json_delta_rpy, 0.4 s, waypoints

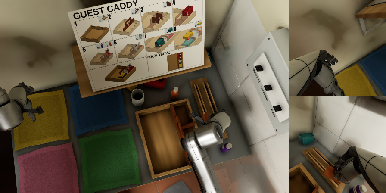R 411 -724 982, 20 5 -98, 23 -97 0, 0, tips 17 40 134, 26 57 136, 7 57 134, -11 56 132. L 673 -53 1101, 0 0 -100, -100 0 0, 104, tips 9 10 133, 25 -112 135, 6 -113 135, -11 -113 131. Base. Camera 229 -355 2083, 32 -12 -94, -32 -95 1

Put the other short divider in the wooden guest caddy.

{"right": {"position": {"x": -11.1, "y": 20.1, "z": 4.1}, "rotation": {"roll": 0.1, "pitch": -0.3, "yaw": 15.6}, "thumb": {"thumb_x": 2.0, "thumb_y": 28.0, "thumb_z": -12.0}, "index": {"index_x": -4.7, "index_y": -16.1, "index_z": -7.1}, "middle": {"middle_x": -1.0, "middle_y": -6.0, "middle_z": -2.0}, "ring": {"ring_x": -0.5, "ring_y": -5.4, "ring_z": -2.1}}, "left": {"position": {"x": 0.3, "y": -0.1, "z": -0.3}, "rotation": {"roll": 0.0, "pitch": -0.1, "yaw": 0.0}}}
